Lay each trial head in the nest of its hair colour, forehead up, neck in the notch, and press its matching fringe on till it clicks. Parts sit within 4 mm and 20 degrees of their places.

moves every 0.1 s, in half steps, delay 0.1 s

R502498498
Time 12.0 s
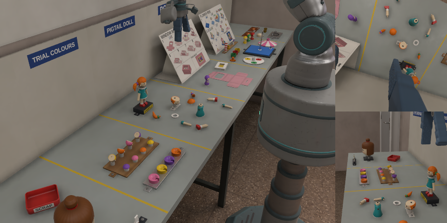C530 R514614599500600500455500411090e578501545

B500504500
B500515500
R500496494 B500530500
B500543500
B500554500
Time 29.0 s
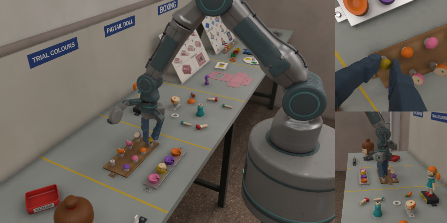C530 R479684497492600497409491460021e538542481

R517472392498448500500
R522484387496444500500
R525490391496444500500
R531498409496456502500
R530502433496468502500
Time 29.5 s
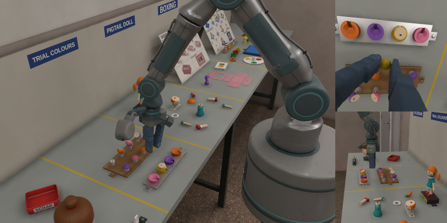C530 R483677471494600493436491423021e542535467

R521502465498482500500
R508500488
R502498498498500500500
hold
hold
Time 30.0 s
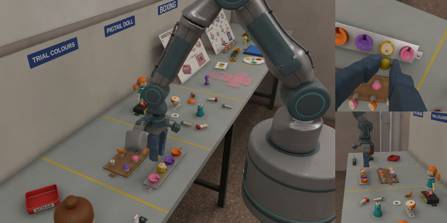C530 R487678462495599491449490415021e543534463

hold
hold
hold
R504496502
hold
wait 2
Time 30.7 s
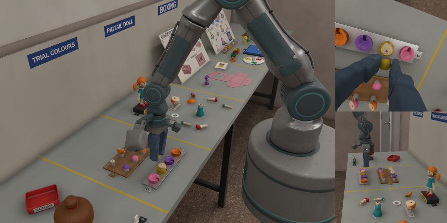C530 R488678462495599491449489415021e543534463

R514504494500496500500
R524512487500492500500
R526518485500492502500
R522520489
R514518494500498500500
R506514498
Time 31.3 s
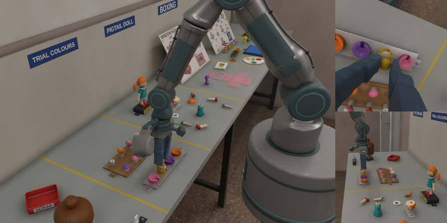C530 R492682459494599490453489413021e542534462

R502510500
R502506500
R504502500
R504500500
hold
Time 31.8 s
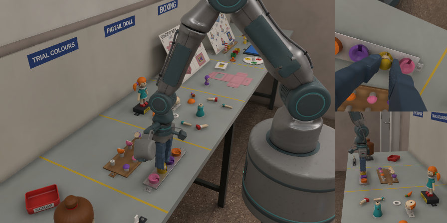C530 R492685459495599491453489412021e540536462

hold
hold
R502498502
R502498502500500500510
hold
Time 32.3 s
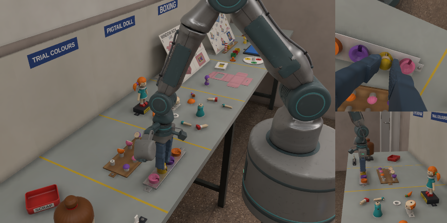C530 R493685459495599491453489412021e540536462

R502498500
hold
R502496498502500500500
R500492496504500498500
R500486498506500496500
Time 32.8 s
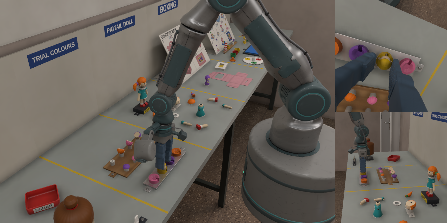C530 R493685459495600491453490412031e540536462

R504478506508500496500
R510478516510500496500
R515484524510500494500
R515496524508500494500
R510502516
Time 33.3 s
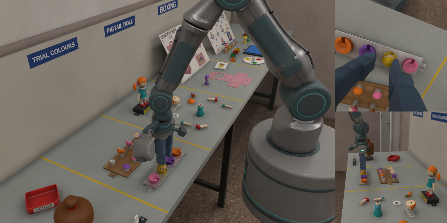C530 R494681462499600499453499412031e543534460

R506506506
R504506502
R504506502
R504508502
R504514500
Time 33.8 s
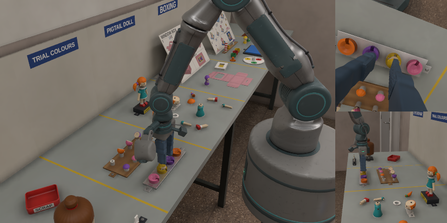C530 R495682463500600500453500412031e542535461

R504518500
R504520502
hold
hold
R504522500
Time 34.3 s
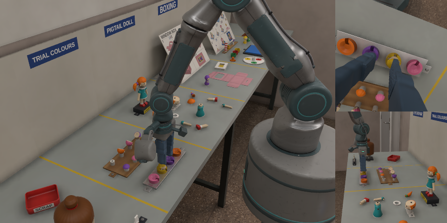C530 R495682463500600500453500412031e541535461

R504524500
R504528500
R504530502
R504532502
hold
